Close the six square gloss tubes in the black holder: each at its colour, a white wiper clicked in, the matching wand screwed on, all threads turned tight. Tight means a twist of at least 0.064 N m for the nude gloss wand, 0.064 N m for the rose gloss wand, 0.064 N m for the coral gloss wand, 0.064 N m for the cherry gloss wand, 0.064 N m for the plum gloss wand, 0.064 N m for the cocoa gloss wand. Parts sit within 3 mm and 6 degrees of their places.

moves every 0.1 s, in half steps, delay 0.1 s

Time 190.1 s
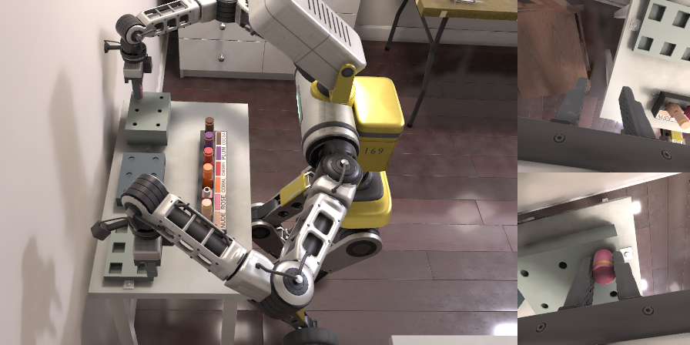C550 R437775546500600500497500600023e498722585 L469745389500600500497500600040e530717362

R500426498
R504406492
R525422459
R548454421500498500500
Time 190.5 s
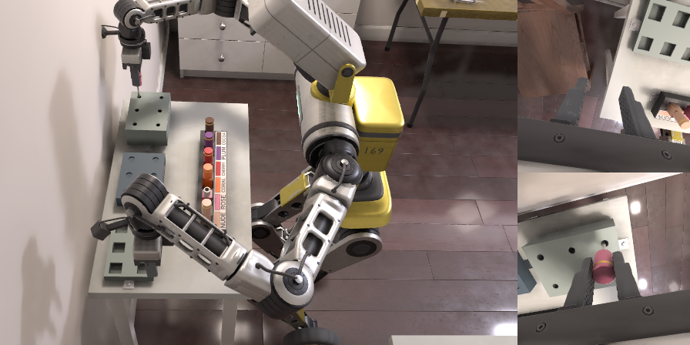C550 R438760545500600500497500600023e497716584 L469744389500600500497500600040e530717362

R560476401500482498500
R564486395500462498500
R564490395500450500500
R566492396500444500500
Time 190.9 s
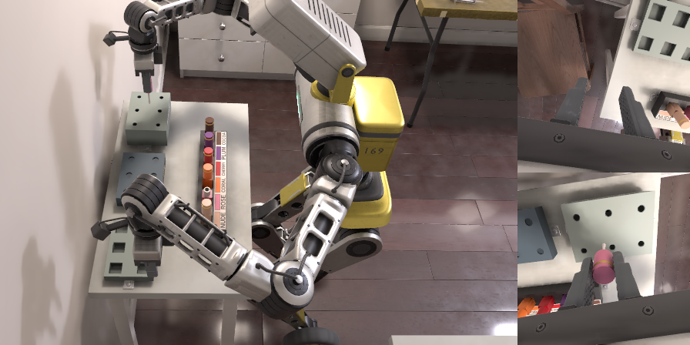C550 R449753526500600500483500599023e495713580 L469745389500600500497500600040e530717362

R566494396500442498500e477486449
R565494393500442498500
R565496393498442500500
R564498395498442500500
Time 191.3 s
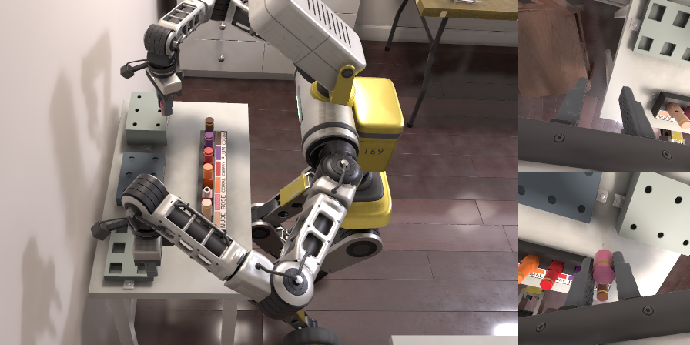C550 R462751506500600501449499586023e490710568 L469745389500600500497500600040e530717362

R564500395500442500500
R564500395500442498500
R562502397500442498500
R560504401498446500500
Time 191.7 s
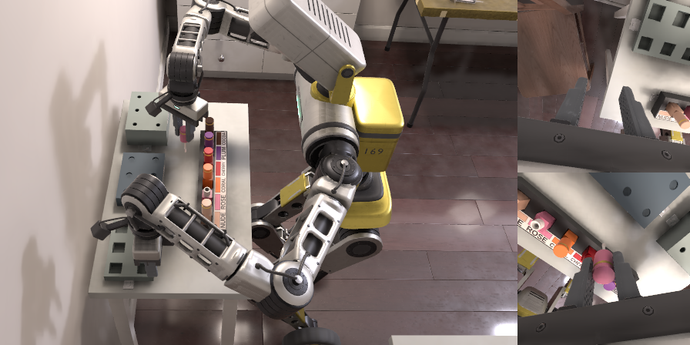C550 R478751480500600501414500551023e485710550 L469744389500600500497500600040e530717362

R552508415498460500500
R542510433498474500500
R527512455500486500500
R517512474
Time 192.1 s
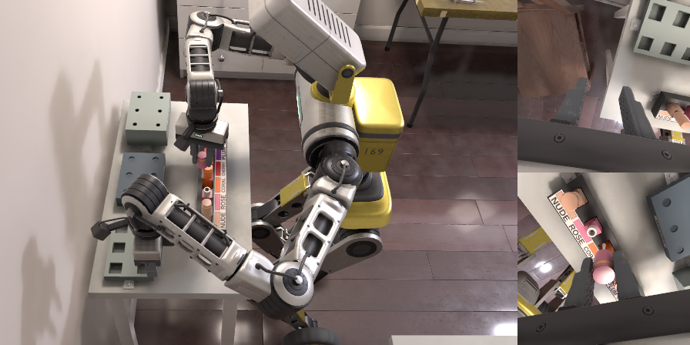C550 R489752462500600500402500522023e485710533 L469745389500600500497500600040e530717362

R506508488
hold
hold
R500500502
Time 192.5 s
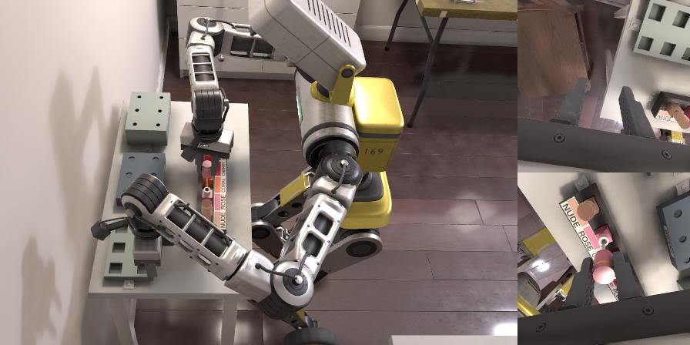C550 R491754458500600501402500519023e485710529 L469745389500600500497500600040e530717362

R500502502
R500516502
R500532502498500500500
R500548500
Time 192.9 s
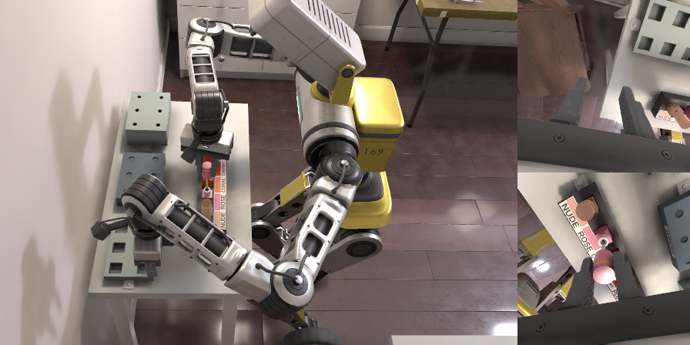C550 R491756458500600500402500520023e485711529 L469745389500600500497500600040e530717362

R500556500
R500556500
R500550500
R500538500
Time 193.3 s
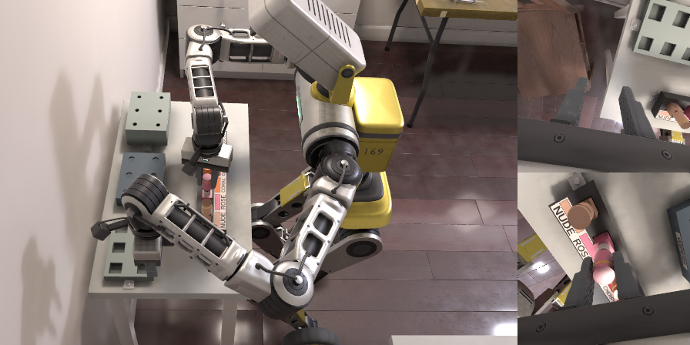C550 R491768458500600500402500519023e484717530 L469745389500600500497500600040e530717362

R500524500500508500500
R498512500500548500500
R500504500500592500500
R500504500500614500500
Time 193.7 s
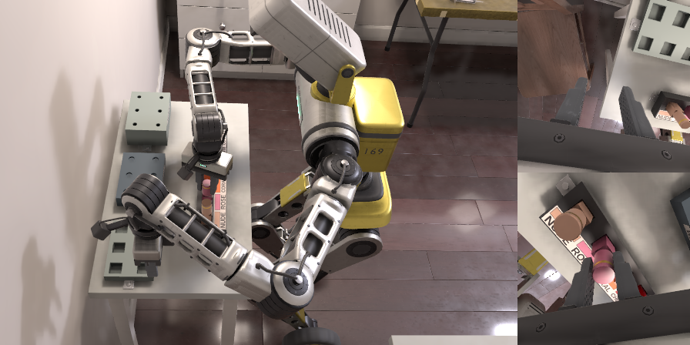C550 R491772458500600500409500542023e484720530 L469744389500600500497500600040e530717362

R500504500500616500500
R500504500500616500500
R500504500500618500500
R500504500500618500500
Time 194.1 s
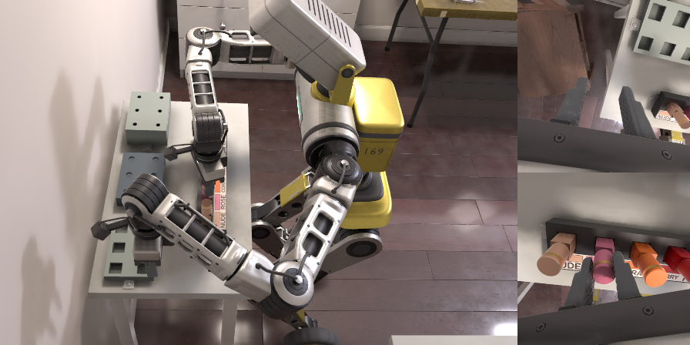C550 R491772458500600500473500596023e484719530 L469744389500600500497500600040e530717362

R500504500500618500500e500492502
R500504500500618500500
R500504500500618500500
R500504500500618500500
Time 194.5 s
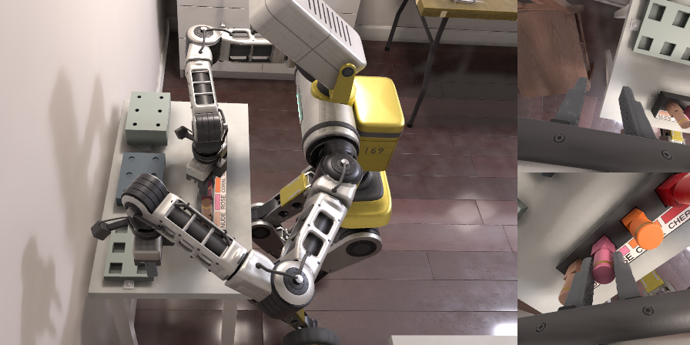C550 R491772459500600500556500583023e484717530 L469744389500600500497500600040e530717362

R500504500498618500500
R500504498498618500500
R500504498500618500500
R500504498500618500500
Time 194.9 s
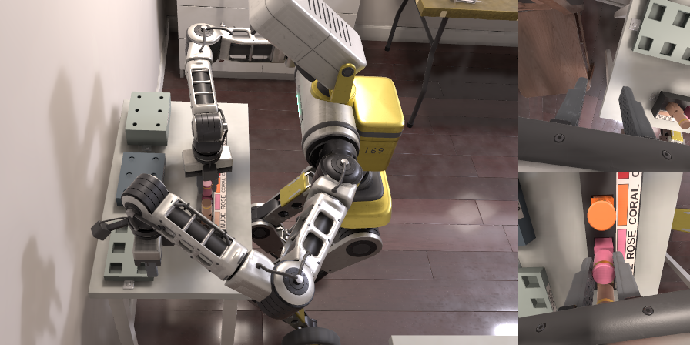C550 R491772459500600500599500511023e484717530 L469744389500600500497500600040e530717362

R500504500498618500500
R498504500498618500500e502486500
R498504498500618500500
R498504498500618500500
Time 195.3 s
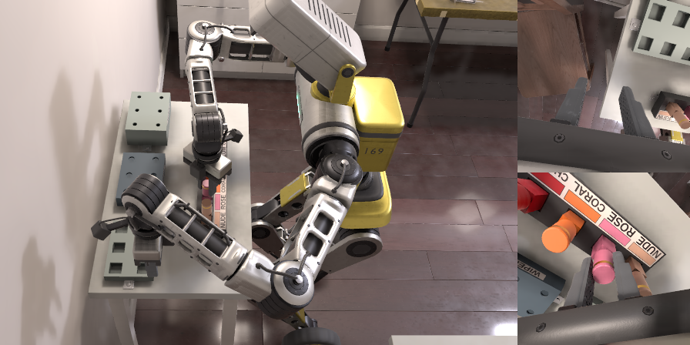C550 R491772459500600500573500431023e484715530 L469745389500600500497500600040e530717362

R498504500500618500500
R498504500500618502500
R498504500500618502500
R498504500500618500500
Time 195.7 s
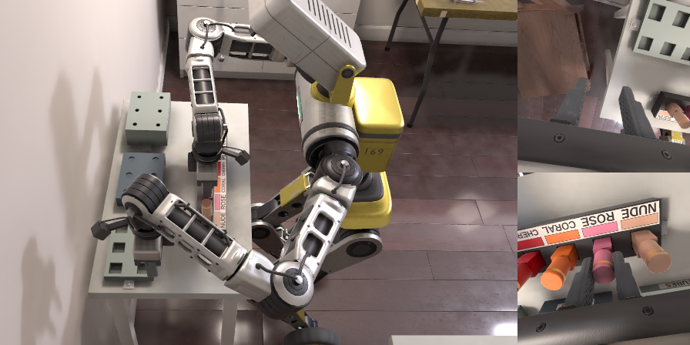C550 R491773458500600500506500400023e485712530 L469744389500600500497500600040e530717362

R498504500500618500500
R498504500500618500500
R498504500500610500500
R498504500500570500500
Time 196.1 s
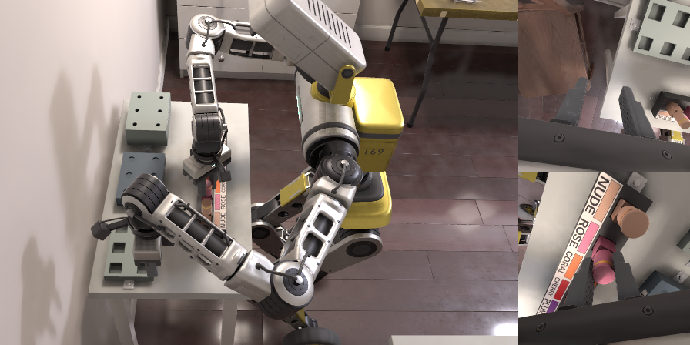C550 R491773458500600500421500439023e485710530 L469744389500600500497500600040e530717362

hold
hold
R500504500500502502500
hold
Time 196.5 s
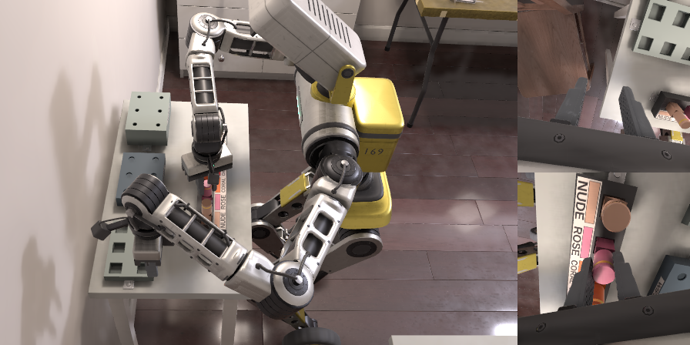C550 R491773458500600500410500456023e486709530 L469744389500600500497500600040e530717362

hold
R500500500
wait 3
R498502500500450500510
R498504500500400500508
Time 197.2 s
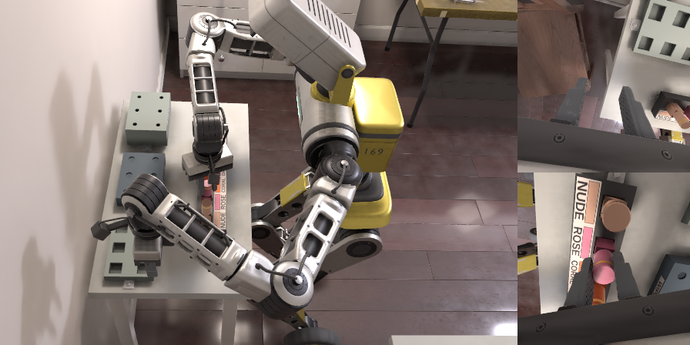C550 R491773458500600500410500457023e486708530 L469744389500600500497500600040e530717362

R500504500500380500500
R500500500502380500500
R500500500500380500500
R500500500500380500500
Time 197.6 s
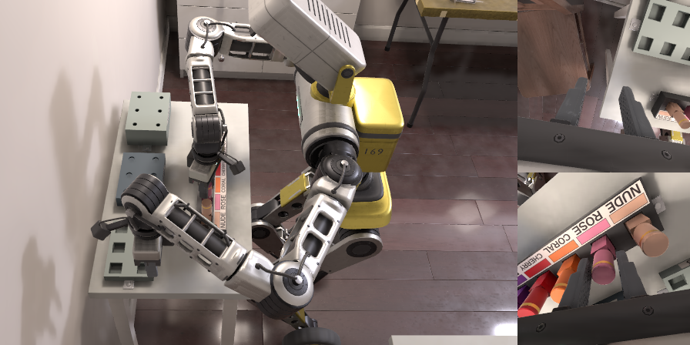C550 R491773458500600500479500402031e485711530 L469744389500600500497500600040e530717362

R500500502500378502500
R500500500500378502500
R500500500500380500500
R500500500500380500500
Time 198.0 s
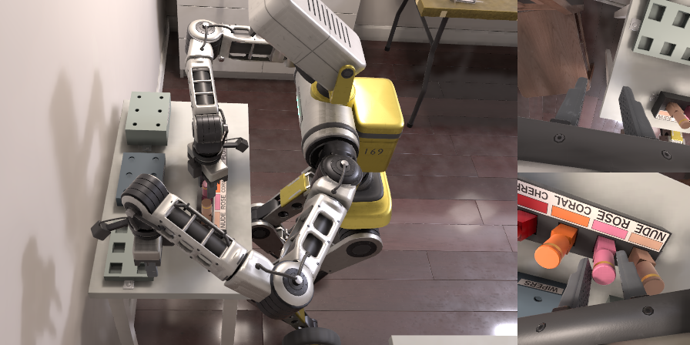C550 R491773458500600500564500423031e485714530 L469744389500600500497500600040e530717362

R500500500500380500500
R500500500500380500500
R500500500500380500500
R500500500500378500500
